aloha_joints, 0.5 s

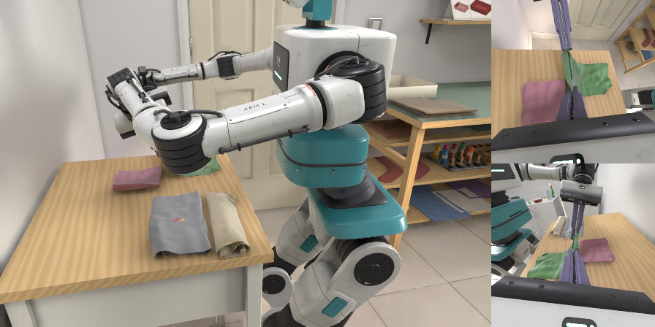R joints 68 51 -73 62 -37 94 -82, 477 -219 909, -25 87 -42, 95 15 -28, 2. L joints 76 13 -76 80 98 -74 -15, 454 -106 886, -16 -53 -83, -95 -14 27, 3. Torso joints 305. Base. Camera 292 841 1270, -7 -91 -41, -100 8 0
[1.333, 0.224, -1.321, 1.396, 1.708, -1.284, -0.257, 0.02, 1.192, 0.896, -1.283, 1.074, -0.644, 1.636, -1.426, 0.02, 0.305, 0.000, 0.000, 0.000]

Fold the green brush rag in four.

[1.350, 0.236, -1.329, 1.429, 1.663, -1.268, -0.246, 0.04, 1.192, 0.912, -1.264, 1.098, -0.655, 1.603, -1.464, 0.00, 0.305, 0.000, 0.000, 0.000]
